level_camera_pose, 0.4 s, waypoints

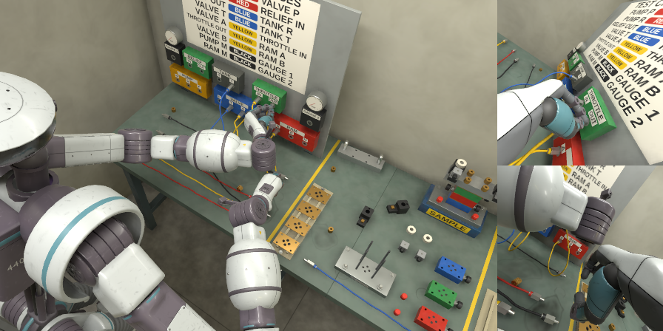R 94 1130 709, 19 94 30, 50 -35 79, 19, tips 24 31 134, 26 85 135, 9 55 92. L 97 1046 1024, 57 24 78, 82 -12 -56, 0, tips 22 -59 149, 33 -63 153, 7 -53 147. Base. Camera 2067, 1 80 59, 100 -2 0
R523783427519594530550465579019t500500500i500500500m500500500 L524762506557524578582488444000t500500500i500500500m500500500 B500500500

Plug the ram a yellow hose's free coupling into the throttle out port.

R524783428519594530550465579019 L524763508557525578582488444000t505474487i497514493m499505498
